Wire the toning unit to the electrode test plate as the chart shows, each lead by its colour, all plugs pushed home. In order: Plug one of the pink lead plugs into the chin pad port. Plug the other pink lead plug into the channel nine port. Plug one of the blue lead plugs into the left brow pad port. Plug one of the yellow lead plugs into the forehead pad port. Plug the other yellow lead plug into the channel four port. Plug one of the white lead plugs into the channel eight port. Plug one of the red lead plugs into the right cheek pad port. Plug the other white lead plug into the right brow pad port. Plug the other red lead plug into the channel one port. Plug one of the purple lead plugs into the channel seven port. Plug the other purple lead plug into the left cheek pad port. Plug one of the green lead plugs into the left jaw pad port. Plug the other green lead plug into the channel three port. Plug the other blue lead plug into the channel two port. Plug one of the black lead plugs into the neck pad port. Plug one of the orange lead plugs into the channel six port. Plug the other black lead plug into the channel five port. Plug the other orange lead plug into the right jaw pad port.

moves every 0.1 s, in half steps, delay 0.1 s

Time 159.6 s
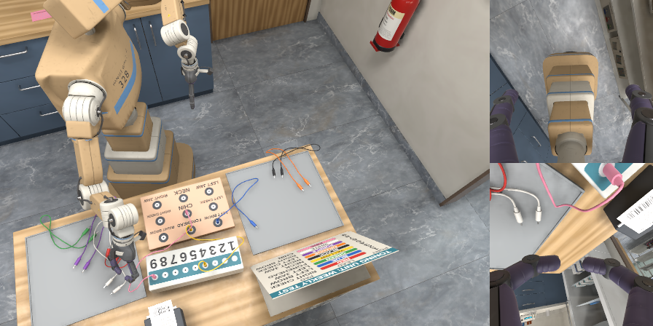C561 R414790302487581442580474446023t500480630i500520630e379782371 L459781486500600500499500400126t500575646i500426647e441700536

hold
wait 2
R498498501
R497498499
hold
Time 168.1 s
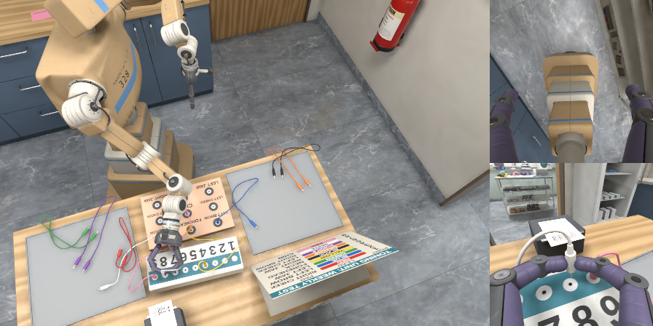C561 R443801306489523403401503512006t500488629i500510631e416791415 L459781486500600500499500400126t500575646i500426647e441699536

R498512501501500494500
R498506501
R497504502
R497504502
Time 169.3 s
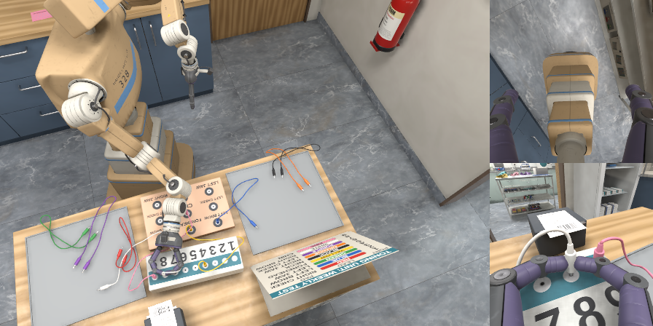C561 R443805306489524404401506512005t500489629i500510631e415792415 L459781486500600500499500400126t500575646i500426647e441700536

R497518502
R497520502
R497518502
R497518502
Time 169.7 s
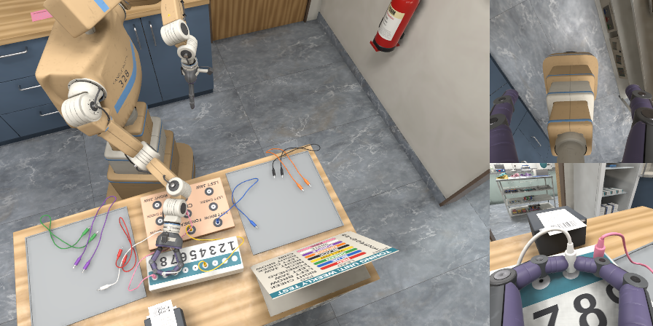C561 R443807306489523403401507512005t500489629i500510631e415792415 L459781487500600500499500400126t500575646i500426647e440699536

hold
R497502502
R497496502
R497494502
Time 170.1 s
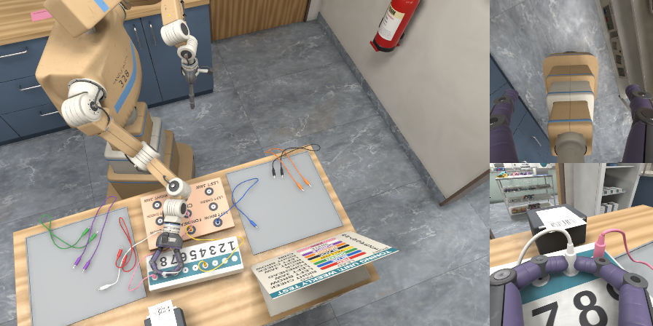C561 R443808306489524403401506512005t500489629i500510631e415792415 L459781486500600500499500400126t500575646i500426647e440700536

hold
hold
Rt500513492i500479485
R497496499t500507495i500487491
Rt500498499i500501497
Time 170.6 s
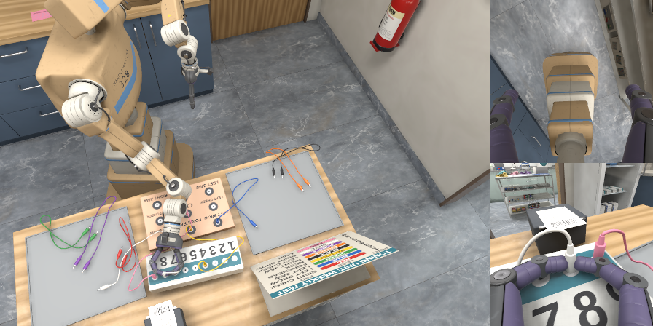C561 R443808306489524404401506512005t500489629i500510631e415792415 L459781486500600500499500400126t500575646i500426647e441699536

Rt500493501i500507499
Ri500508500
Rt500494502i500507501
Rt500498501i500503501
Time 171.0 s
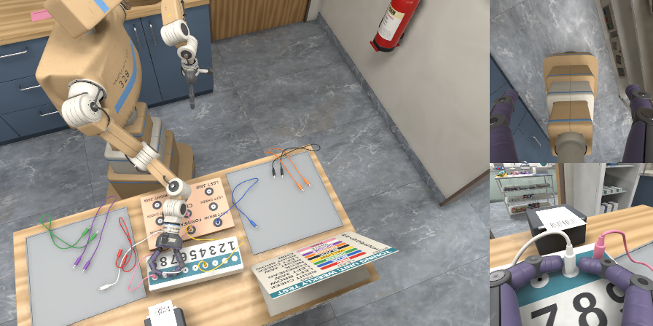C561 R443808306489524404401506513018t500482630i500516630e415792415 L459781486500600500499500400126t500575646i500426647e441699536

hold
Rt500501499
Ri500499500
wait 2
R499490506
R498484508
R498478511
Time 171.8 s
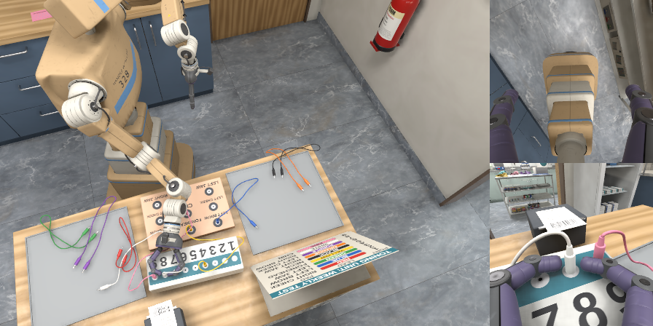C561 R443807306489524404401506512019t500482630i500517631e415792415 L459781486500600500499500400126t500575646i500426647e441699536

R497472514
R500470517
R500468517
R498468516
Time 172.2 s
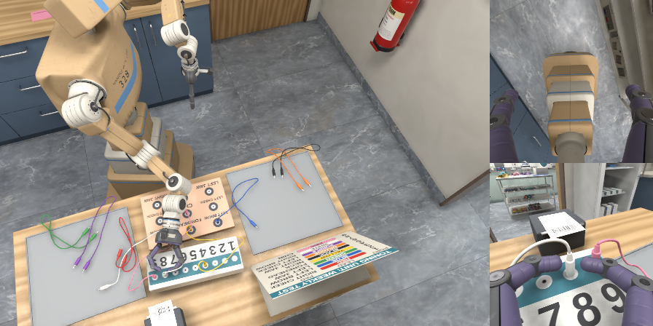C561 R443803309490524404401506512019t500482630i500517631e416792417 L459781486500600500499500400126t500575646i500426647e441699536

R498472516e504498502
R500482510
hold
hold
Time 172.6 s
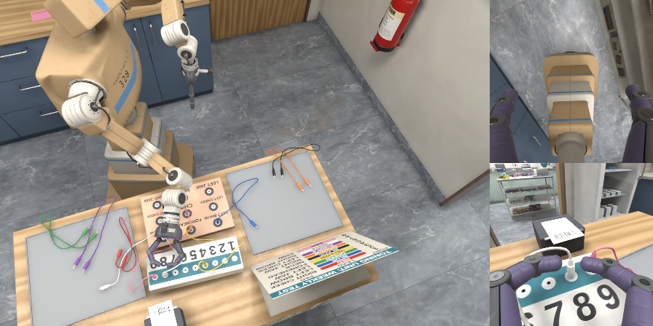C561 R444798311489524404401506512019t500482630i500517631e416792418 L459781486500600500499500400126t500575646i500426647e441700536

hold
R479488497499498498500
R461482493497492495500
R464486493490478490500
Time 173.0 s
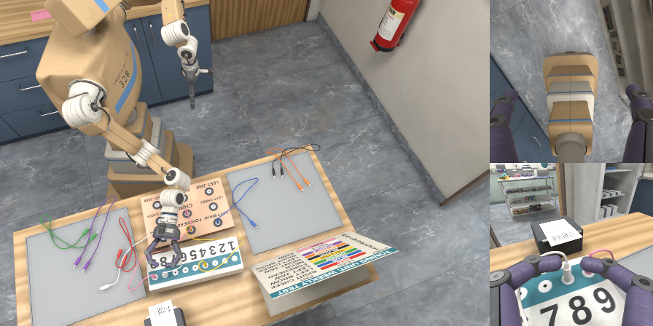C561 R441797310491524403401507511019t500482630i500517631e415792418 L459781486500600500499500400126t500575646i500426647e441699536

R475494495483464485500
R482498498478458486500
R484500498477456487500t500498500i500502500
R486500500473456489500
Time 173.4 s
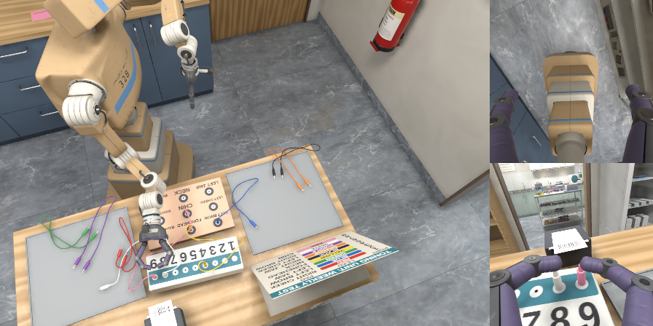C561 R437796309518512402403516484019t500482630i500517631e393801419 L459781486500600500499500400126t500575646i500426647e441699536

R486502500473456492500
R486502497472456495500
R486502497469456497500
R483502497470456501500
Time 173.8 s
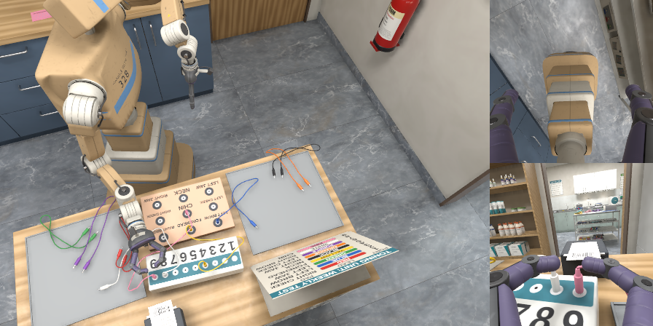C561 R435796308547491412413514452023t500480630i500519631e367801414 L459781486500600500499500400126t500575646i500426647e441700536

R483502497468454507500
R479500495470454513500
R479498495475454517500
R481498493481454522500
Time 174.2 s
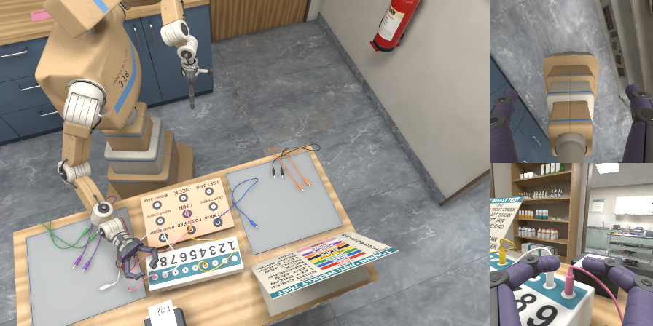C561 R432797308574479436434495425023t500480630i500519631e351794401 L459781486500600500499500400126t500575646i500426647e441700536

R480496492487456528500
R483496492496458529500
R484496494506460530500
R484496494513464530500
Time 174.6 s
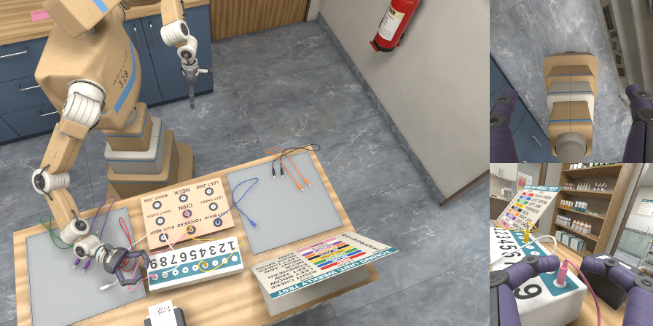C561 R429797307593493465464480409023t500480630i500519631e341780384 L459781486500600500499500400126t500575646i500426647e441700536

R487496495517464532500
R487496495524464532500
R487498495526466528500
R487508495522474521500
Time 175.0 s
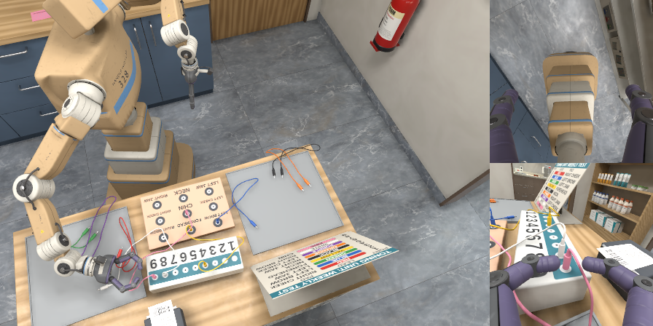C561 R426798306598518492494490401023t500480630i500519631e340761368 L459781486500600500499500400126t500575646i500426647e441700536

R486514497517482515500
R490508500
hold
hold
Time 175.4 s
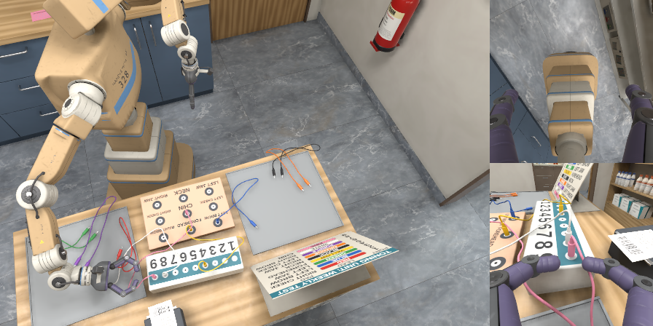C561 R424801305596527505505500400023t500480630i500519631e349753358 L459781486500600500499500400126t500575646i500426647e441700537

hold
hold
hold
R509498503499500503500
R522500504500500507500
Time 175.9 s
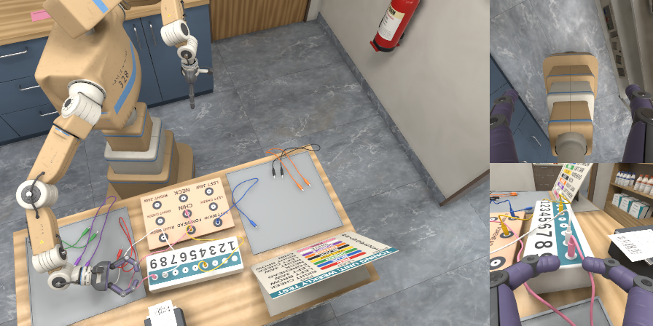C561 R424801305596527505505500400023t500480630i500519631e349753358 L459781486500600500499500400126t500575646i500426647e441700537

R529500504500500507500
R529500504499500506500
R527500504498500508500
R524500503498500508500
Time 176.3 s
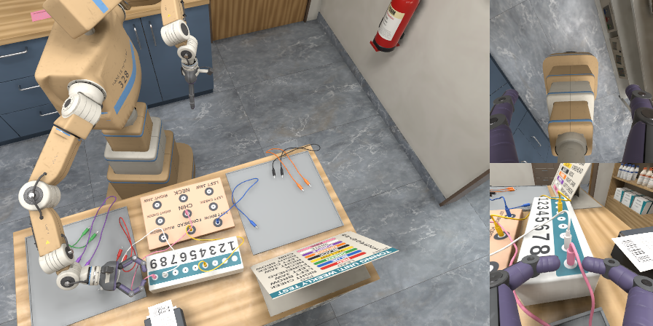C561 R431803305595532505505500400023t500480630i500519631e352752357 L459781486500600500499500400126t500575646i500426647e441700537

R527500504500500507500
R525500505499500506500
R515498504
hold
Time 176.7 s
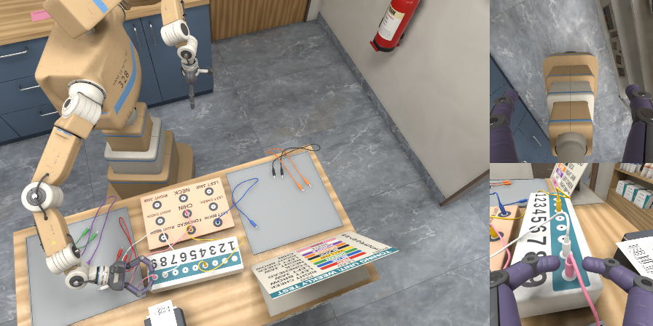C561 R437804305593537505506500400023t500480630i500519631e354752356 L459781486500600500499500400126t500575646i500426647e441700537

hold
Rt500506500i500495500
hold
Ri500495500
Rt500503500i500495500
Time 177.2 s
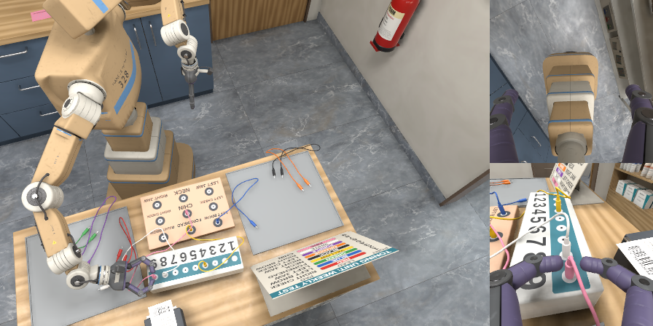C561 R437804305593537505506500400015t500484630i500516631e355752356 L459781486500600500499500400126t500575646i500426647e441700537

Ri500495500
Rt500500501i500495500
Rt500497500i500495500
Rt500503498i500494497
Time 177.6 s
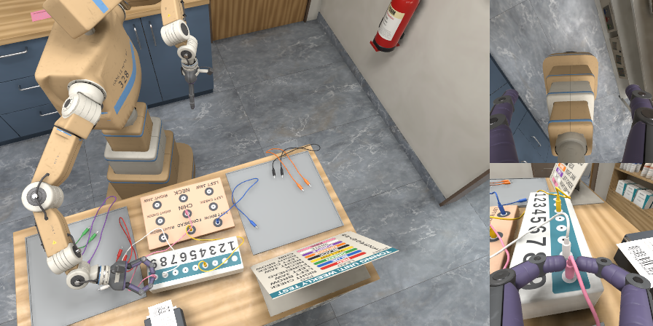C561 R437804305593537505506500400008t500486630i500511631e355752356 L459781486500600500499500400126t500575646i500426647e441700537

Rt500507495i500491493
Rt500509495i500489492
hold
Rt500509496i500488493
